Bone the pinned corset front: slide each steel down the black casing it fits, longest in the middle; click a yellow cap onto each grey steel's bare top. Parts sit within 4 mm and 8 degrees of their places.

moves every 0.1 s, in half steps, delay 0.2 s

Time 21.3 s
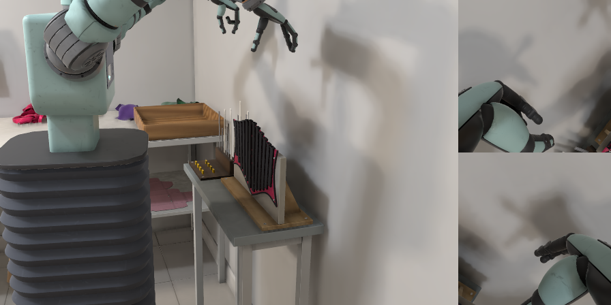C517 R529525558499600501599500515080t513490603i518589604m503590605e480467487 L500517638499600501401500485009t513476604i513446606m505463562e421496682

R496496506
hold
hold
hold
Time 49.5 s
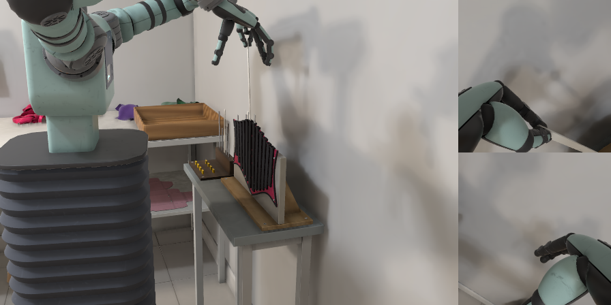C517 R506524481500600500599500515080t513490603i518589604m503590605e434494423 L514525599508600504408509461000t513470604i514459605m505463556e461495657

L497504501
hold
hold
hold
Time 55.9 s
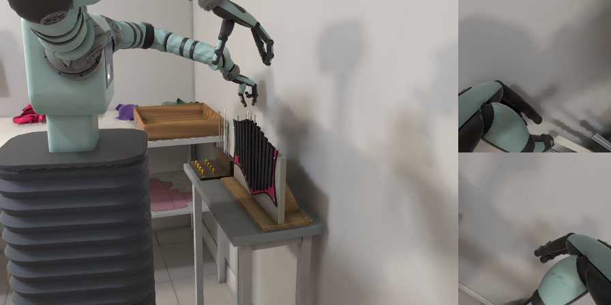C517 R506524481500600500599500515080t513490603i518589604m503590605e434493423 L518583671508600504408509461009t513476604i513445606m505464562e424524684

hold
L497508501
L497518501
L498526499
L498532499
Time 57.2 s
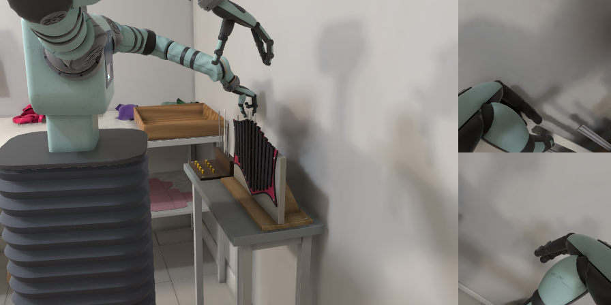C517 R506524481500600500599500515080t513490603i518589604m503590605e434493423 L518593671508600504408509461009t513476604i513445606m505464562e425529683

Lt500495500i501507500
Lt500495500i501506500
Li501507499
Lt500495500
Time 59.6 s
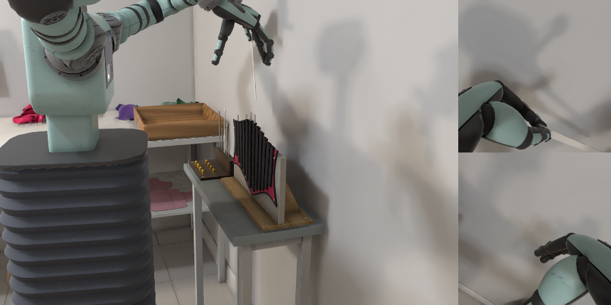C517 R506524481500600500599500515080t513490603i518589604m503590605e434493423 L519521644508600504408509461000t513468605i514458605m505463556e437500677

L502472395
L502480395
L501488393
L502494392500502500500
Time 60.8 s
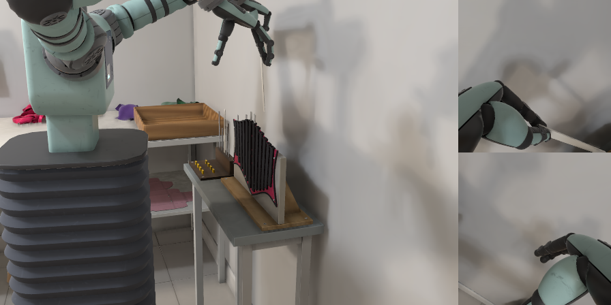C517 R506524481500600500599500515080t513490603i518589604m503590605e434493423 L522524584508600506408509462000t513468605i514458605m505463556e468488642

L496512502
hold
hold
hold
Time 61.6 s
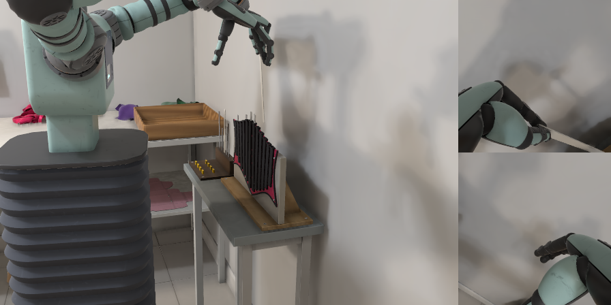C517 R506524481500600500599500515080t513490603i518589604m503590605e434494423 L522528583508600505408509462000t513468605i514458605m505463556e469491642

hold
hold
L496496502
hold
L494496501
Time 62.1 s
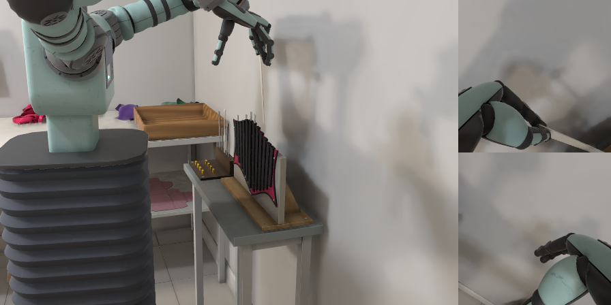C517 R506524481500600500599500515080t513490603i518589604m503590605e434494423 L522528584508600505408509462000t513468605i514458605m505463556e469491643

L486498500
L480498498
L477498499
L480502498
L488506499
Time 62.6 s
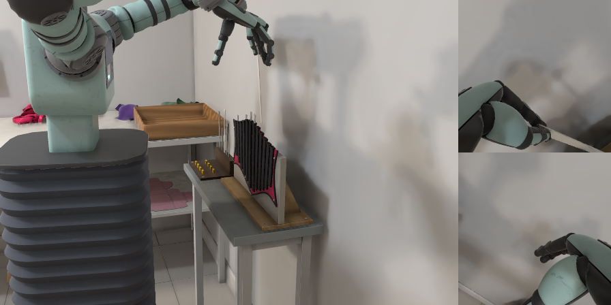C517 R506524481500600500599500515080t513490603i518589604m503590605e434494423 L519529583508600505408509462000t513468605i514458605m505463556e468489643

L494510501
L498514503
L498516503
L498514503
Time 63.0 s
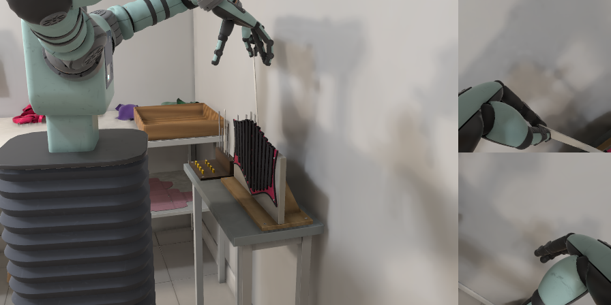C517 R506524481500600500599500515080t513490603i518589604m503590605e434494423 L517531583508600505408509462000t513468605i514458605m505463556e469490643

L496508502
L496502502
hold
hold
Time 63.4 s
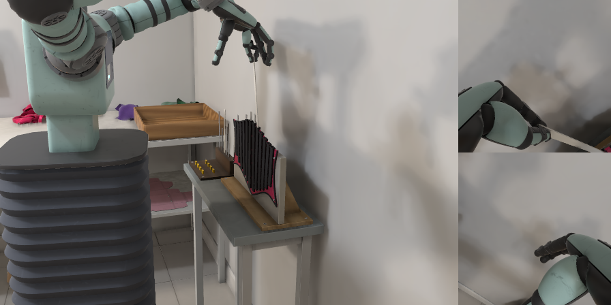C517 R506524481500600500599500515080t513490603i518589604m503590605e434494423 L517534583508600505408509462000t513468605i514458605m505463556e469491644

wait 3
L497496501
hold
hold
L503506502
L511516505
L516528509
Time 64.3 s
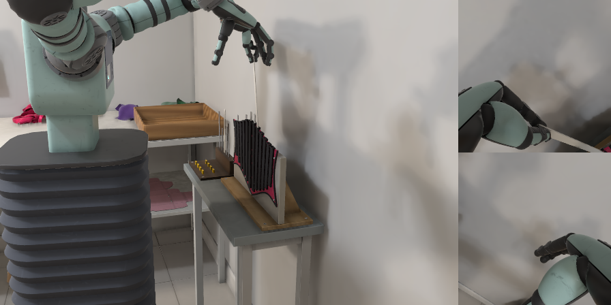C517 R506524481500600500599500515080t513490603i518589604m503590605e434494423 L517534583508600505408509462000t513468605i514458605m505463556e469492643

L516542509e512540501
L510560507e513552502
L501574506
L497584505
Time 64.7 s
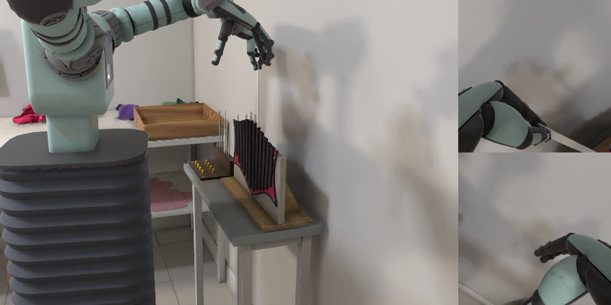C517 R506524481500600500599500515080t513490603i518589604m503590605e434494423 L521540584507600505408509462000t513468605i514458605m505463556e471497644

L495590504
L495592504
L497588505
L498574503500500500500
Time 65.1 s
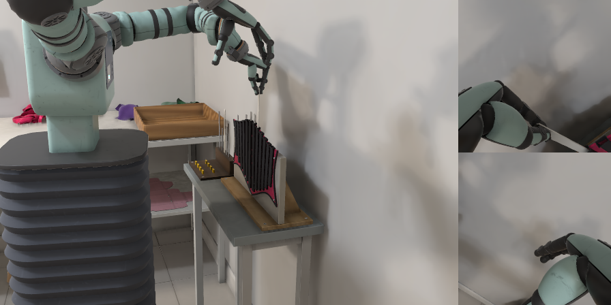C517 R506524481500600500599500515080t513490603i518589604m503590605e434494423 L521562585507600505408509462000t513468605i514458605m505463556e473513644

L498556503
L498536503
L501520503
L501508503
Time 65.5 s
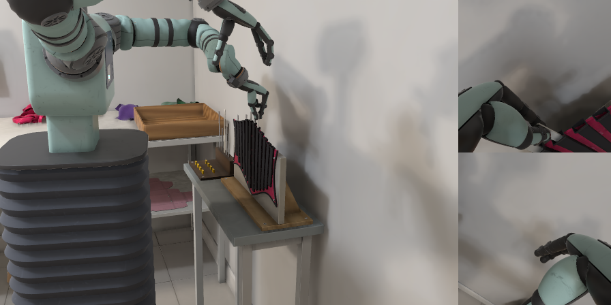C517 R506524481500600500599500515080t513490603i518589604m503590605e434494423 L521577585507600506408509462000t513468605i514458605m505463556e474521644

hold
hold
hold
hold
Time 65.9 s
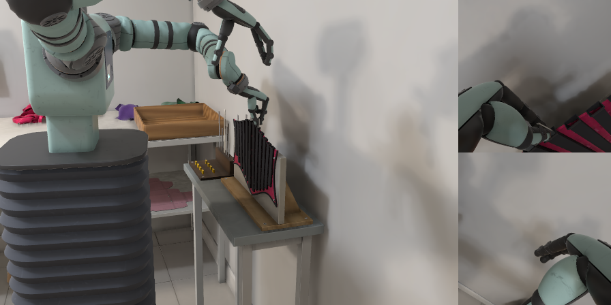C517 R506524481500600500599500515080t513490603i518589604m503590605e434494423 L522579585507600506408509462000t513468605i514458605m505463556e474522644

L498498503t501493498i501504499
Lt500498500i500501500
Lt500501500i500499500
Lt500501500
Lt500502499i499498500
Lt500502500i499496501
Lt500504499i498490500m500500501
Lt500508499i498483500m500500503
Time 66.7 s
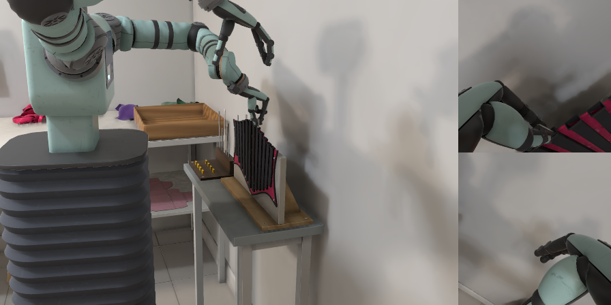C517 R506524481500600500599500515080t513490603i518589604m503590605e434494423 L522579585507600506408509462000t512471605i514459605m505463556e474523644

Lt500505499i499488499m500500505
Lt500502500i499494500m500500502
L499496502m500500502
L499484502m500500502
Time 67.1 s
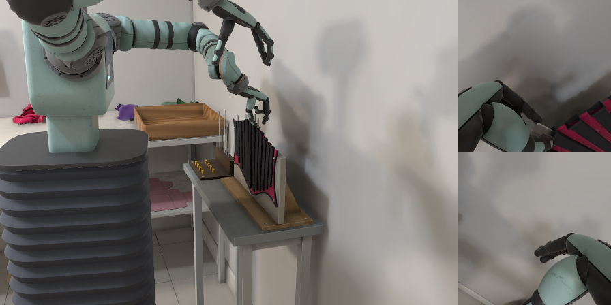C517 R506524481500600500599500515080t513490603i518589604m503590605e434494423 L522579585507600506408509462011t512477604i513445605m505463560e474523644

L499470502i500501500
L497456505t500499500m500500502
L493450514
L487456537
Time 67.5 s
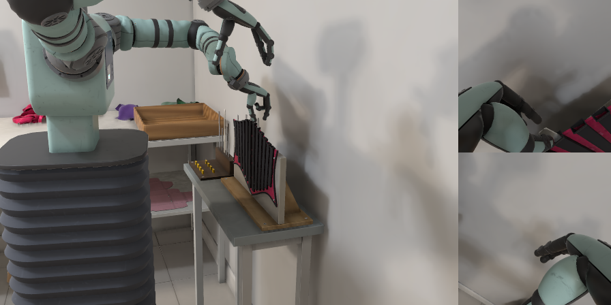C517 R506524481500600500599500515080t513490603i518589604m503590605e434494423 L522574586507600506408509462009t512476605i513445605m506464562e473519645

L481470560
L475484582
L471494599
L469496605
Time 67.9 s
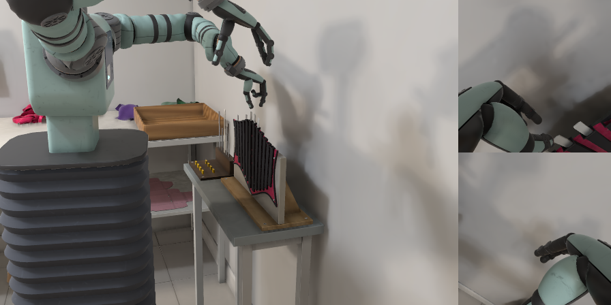C517 R506524481500600500599500515080t513490603i518589604m503590605e434494423 L518567598508600505408509462009t512476605i513445605m506464562e466514656

L469498605
L470498603500500500500
L469498600
L469498600
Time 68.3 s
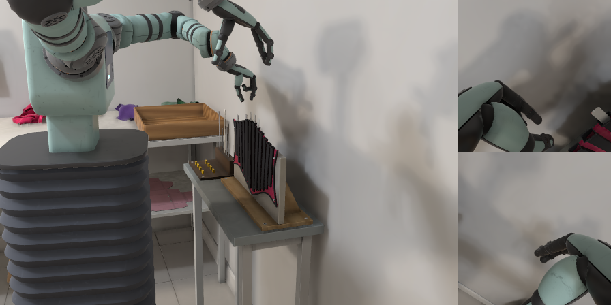C517 R506524481500600500599500515080t513490603i518589604m503590605e434494423 L512567621508600505408509462009t512476605i513445605m506464562e448513673

L470500603
L470502603
L469504600498498499500
L469508600
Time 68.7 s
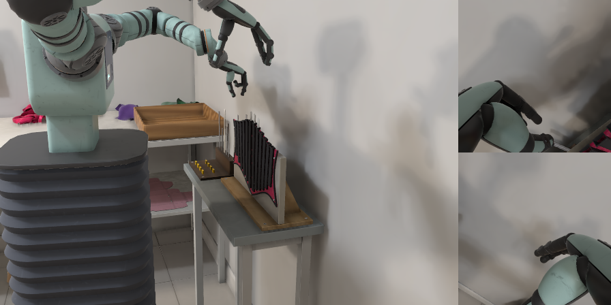C517 R506524481500600500599500515080t513490603i518589604m503590605e434494423 L506568643508600505408509462009t512476605i513445605m506464562e427509683

L471512602
L472518600500500500500
L471526594
L475536582
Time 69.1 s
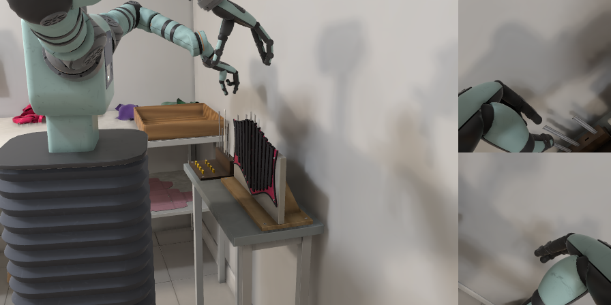C517 R506524481500600500599500515080t513490603i518589604m503590605e434494423 L500571663508600504408509461009t512476605i513445605m506464562e414506685

L480542564
L487538540500500500500
L494528515
L496514502
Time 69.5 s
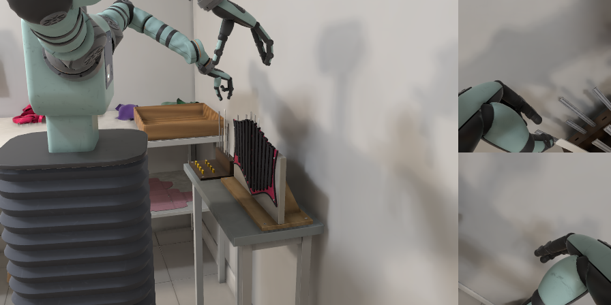C517 R506524482500600500599500515080t513490603i518589604m503590605e434494423 L495580680508600504408509462009t512476605i513445605m506464562e406505685

hold
hold
L498496499
hold
hold
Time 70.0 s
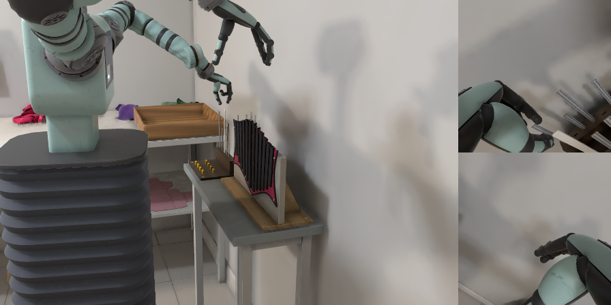C517 R506524481500600500599500515080t513490603i518589604m503590605e434494423 L495583680508600504408509462009t512476605i513445605m506464562e406505685

L499496497
L501496496
hold
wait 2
L498506499
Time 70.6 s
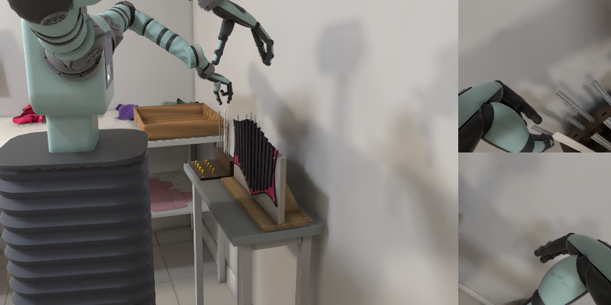C517 R506524481500600500599500515080t513490603i518589604m503590605e434494423 L495583680508600504408509462009t512476605i513445605m506464562e407506685

L498518499
L498528499
L498532499
L497528501
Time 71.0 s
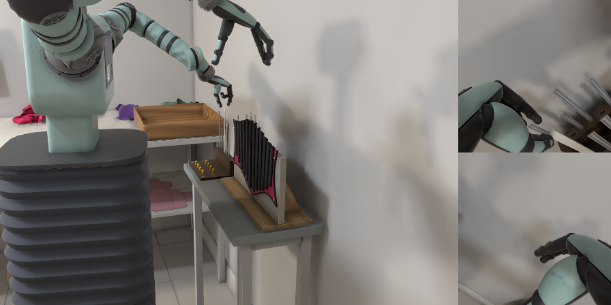C517 R506524481500600500599500515080t513490603i518589604m503590605e434494423 L495587680508600504408509462009t512476605i513445605m506464562e408508686

L497522501
L497510498
hold
hold
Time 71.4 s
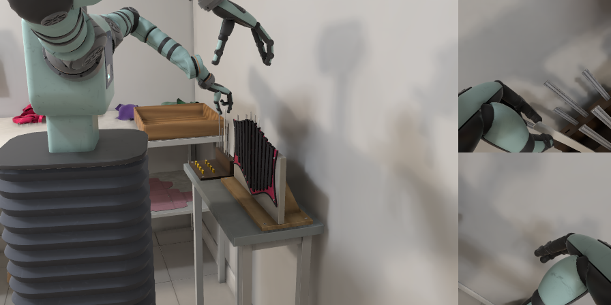C517 R506524482500600500599500515080t513490603i518589604m503590605e434494423 L495592680508600504408509462009t512476605i513445605m506464562e410511686

Lt500496500i500503500
Lt500494500i500505500
Lt500494500i500505500
Lt500494500i501506500
Lt500494500i501506500
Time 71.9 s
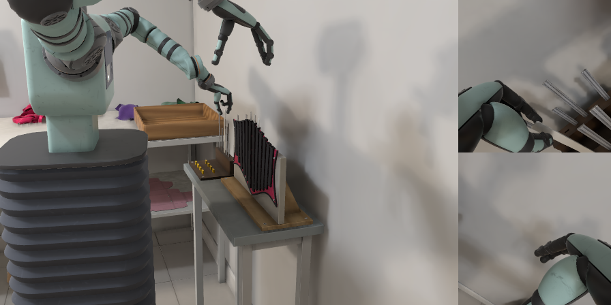C517 R506524481500600500599500515080t513490603i518589604m503590605e434494423 L495592680508600504408509462003t512472605i513449606m506464562e410511686

Lt500494500i501506500
Lt500495499i501506499
Lt501495498i501505498m500500499
Lt501494497i501506497m500500497
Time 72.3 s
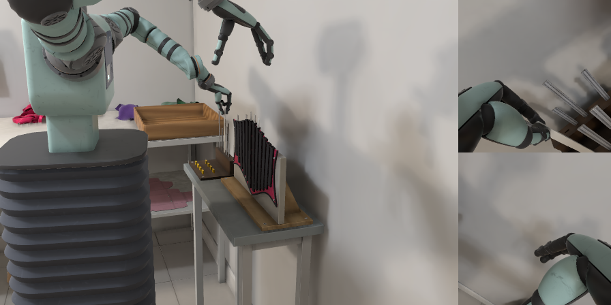C517 R506524481500600500599500515080t513490603i518589604m503590605e434494423 L495592680508600504408509462000t512466605i514454606m506464562e410511686

L497486501t501492498i501506498
L497472501m500500497
L498448499m500500497
L498424499
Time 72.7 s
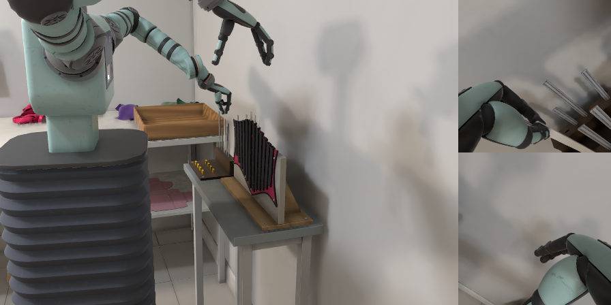C517 R506524482500600500599500515080t513490603i518589604m503590605e434494423 L495591680508600504408509462000t513465605i514455606m506464560e409509686

L498404499
L498394499t501494498i501507498m500499498
L498390496
L499390494
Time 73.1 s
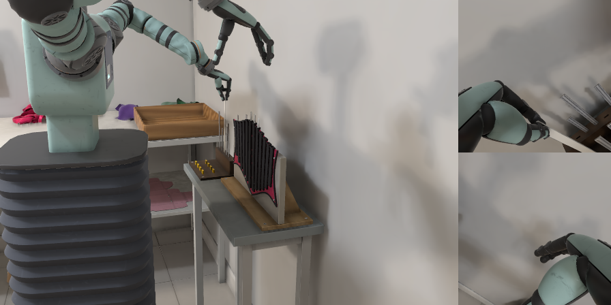C517 R506524482500600500599500515080t513490603i518589604m503590605e434494423 L495576680508600504408509462000t513465605i514454606m506464557e405503685

L501392488
L505394479
L509400462
L512406447
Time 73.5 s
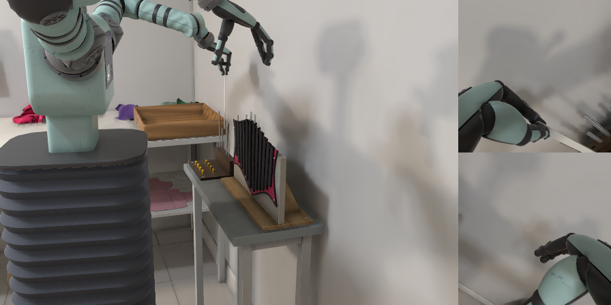C517 R506524481500600500599500515080t513490603i518589604m503590605e434494423 L496550678508600504408509462000t513465605i514455606m506463556e399495682

L516418431497500501500
L520432419e552500502
L523450411e567498498
L525464403
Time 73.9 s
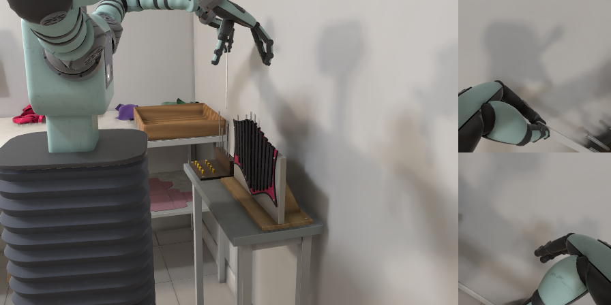C517 R506524481500600500599500515080t513490603i518589604m503590605e434494423 L499531665508600503408509461000t513465605i514455606m506463556e406495683

L526480399
L526488396498500499500
L524492395
L523496397
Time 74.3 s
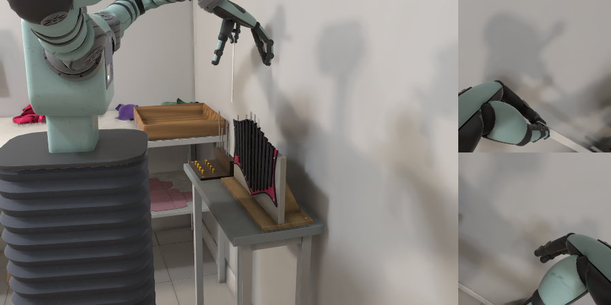C517 R506524481500600500599500515080t513490603i518589604m503590605e434494423 L505525644508600503408509461000t513465605i514455606m506463556e425495680

L522498398498500499500
L521498403
L518502418498502499500
L514508437
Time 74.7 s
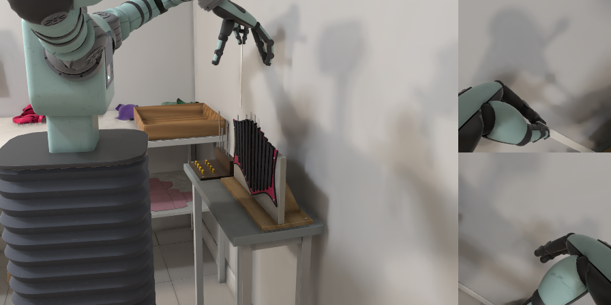C517 R506524481500600500599500515080t513490603i518589604m503590605e434494423 L511525621508600502408508461000t513465605i514455606m506463556e445492670

L507512466
L499512487
L497508498498500499500
hold
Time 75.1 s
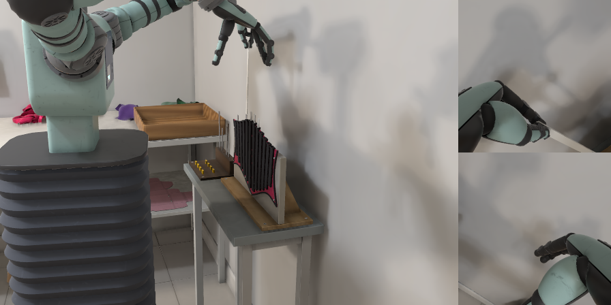C517 R506524481500600500599500515080t513490603i518589604m503590605e434494423 L514527609509600502408509462000t513465605i514455606m506463556e452492665

hold
hold
L499498504
L501500506
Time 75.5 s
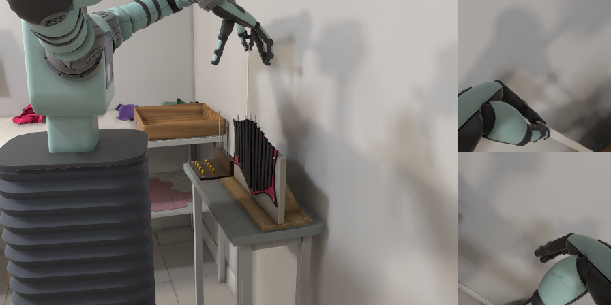C517 R506524481500600500599500515080t513490603i518589604m503590605e434494423 L514528609509600501408509461000t513465605i514455606m506463556e452492665

L499502504
L498504503
L496510502
L497514501
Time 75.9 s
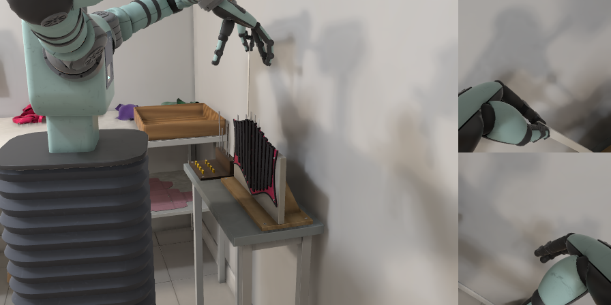C517 R506524481500600500599500515080t513490603i518589604m503590605e434494423 L514529609509600501408509462000t513465605i514455606m506463556e452493665

L497514501
L497512501
L497510501
L497508501
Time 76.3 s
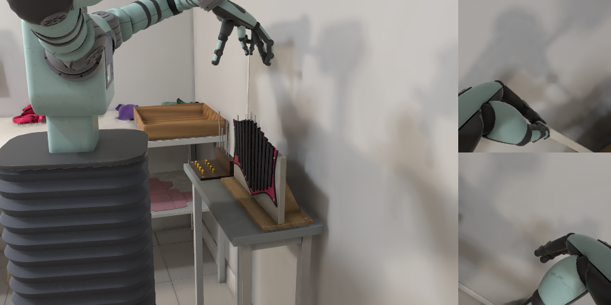C517 R506524481500600500599500515080t513490603i518589604m503590605e434494423 L514532609509600501408509461000t513465605i514455606m506463556e452495666

hold
hold
hold
hold
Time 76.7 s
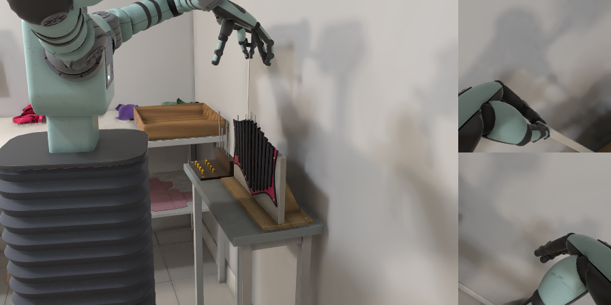C517 R506524481500600500599500515080t513490603i518589604m503590605e434494423 L514534609509600501408509462000t513465605i514455606m506463556e453496666

hold
L496498502
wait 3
L497506501
L496520499
L495534497t502494498
L497548498
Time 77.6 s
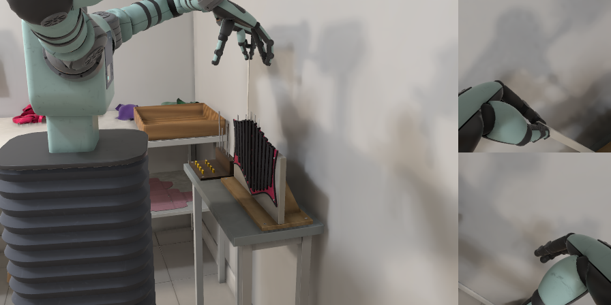C517 R506524481500600500599500515080t513490603i518589604m503590605e434494423 L514535609509600501408509462000t513465605i514455606m506463556e453496666

L498566499
L498580499
L498586499
L497586501
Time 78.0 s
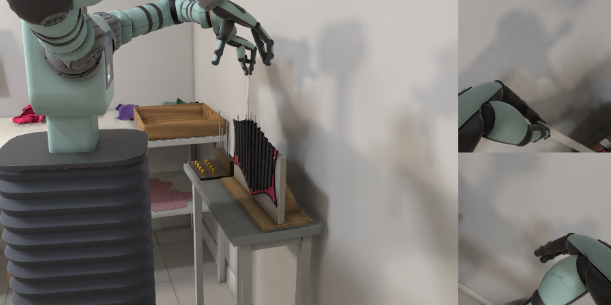C517 R506524481500600500599500515080t513490603i518589604m503590605e434494423 L514551609509600501408509461000t513465605i514455606m506463556e455504666

L496586499
L498582499
L498566499
L497550501
